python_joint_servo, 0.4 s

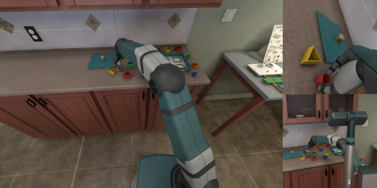R joints -34 38 66 36 -22, 650 398 945, 19 -15 -97, 62 78 0, 12, tips 15 28 125, 15 65 126, 6 44 74. Torso joints 478. Base. Head 6 50. Camera 17 181 1426, 64 7 -76, 11 -99 0
arm.servo_j([-0.592, 0.671, 1.156, 0.628, -0.385])
arm.gripper.move(0.012)
arm.move_thumb(0.015, 0.028, 0.125)
arm.move_index(0.015, 0.065, 0.126)
arm.move_middle(0.006, 0.044, 0.074)
torso.move(0.478)
base.move(0.000, 0.000, 0.000)
head.move(0.106, 0.867)

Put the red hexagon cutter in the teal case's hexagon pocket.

arm.servo_j([-0.593, 0.675, 1.169, 0.610, -0.383])
arm.gripper.move(0.000)
arm.move_thumb(0.015, 0.031, 0.125)
arm.move_index(0.015, 0.061, 0.125)
arm.move_middle(0.006, 0.044, 0.073)
